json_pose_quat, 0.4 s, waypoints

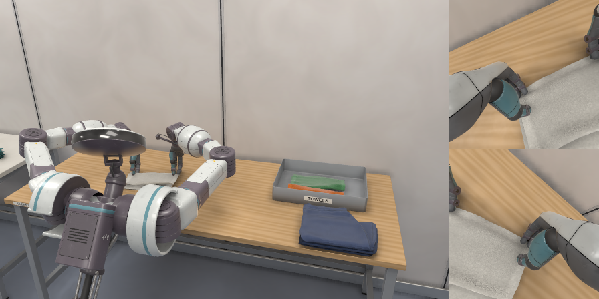R 883 94 831, -38 -1 -92, 91 15 -38, 30, tips 21 33 153, 30 83 154, 6 83 154. L 831 314 831, -34 -16 -93, -90 -24 37, 30, tips 21 -32 153, 30 -83 155, 6 -83 154. Base. Camera -904 -743 1799, 88 27 -40, 28 -96 -2
{"right": {"position": [0.883, 0.094, 0.831], "rotation": [0.143, -0.640, -0.743, 0.130], "gripper": 0.030, "thumb": [0.021, 0.033, 0.153], "index": [0.030, 0.083, 0.154], "middle": [0.006, 0.083, 0.154]}, "left": {"position": [0.831, 0.314, 0.831], "rotation": [0.168, 0.781, -0.595, -0.090], "gripper": 0.030, "thumb": [0.021, -0.032, 0.153], "index": [0.030, -0.083, 0.155], "middle": [0.006, -0.083, 0.154]}, "base": [0.000, 0.000, 0.000]}

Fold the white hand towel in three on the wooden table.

{"right": {"position": [0.891, 0.095, 0.830], "rotation": [0.144, -0.644, -0.740, 0.130], "index": [0.030, 0.084, 0.154]}, "left": {"position": [0.844, 0.316, 0.828], "rotation": [0.167, 0.776, -0.602, -0.091], "gripper": 0.032, "index": [0.029, -0.083, 0.155], "middle": [0.005, -0.084, 0.154]}}
